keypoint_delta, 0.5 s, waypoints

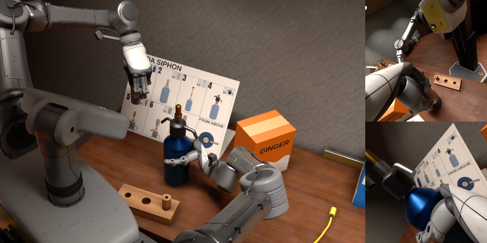R -8 1085 1150, -97 18 16, 17 0 99, 72, tips 11 4 133, 25 95 135, 8 89 137, -10 96 132. L -117 875 1187, 0 100 1, -47 0 88, 27, tips 15 -28 134, 26 -70 135, 7 -71 135, -11 -47 60. Base. Camera 1212, 2 64 77, 100 -3 0

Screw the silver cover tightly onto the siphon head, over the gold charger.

R500498500503501515498501485t490527498i499479501m499479494r500494500 L542447487497499479501499520t500481495i498510497m500509497r500500500 B500500500
